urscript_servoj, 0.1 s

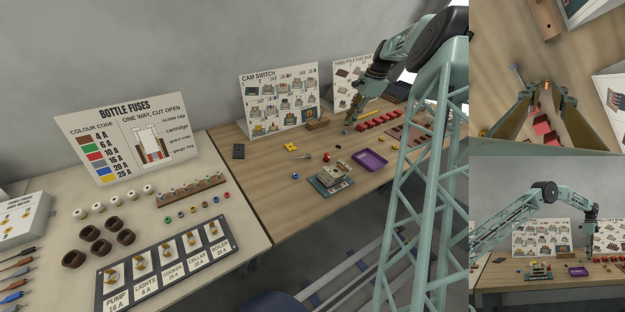R joints 5 58 53 0 69 -106, 1057 -92 44, 0 0 -100, 98 19 0, 28. Torso joints 22. Base. Camera 56 238 602, 65 24 -72, 35 -94 0
servoj([0.0895, 1.0132, 0.9168, 0.0002, 1.2127, -1.8559])
rq_move(214)
set_torso([0.022])
set_base([0.000, 0.000, 0.0000])

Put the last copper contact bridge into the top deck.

servoj([0.0899, 1.0186, 0.9352, 0.0001, 1.1868, -1.8557])
set_base([0.000, 0.000, -0.0001])
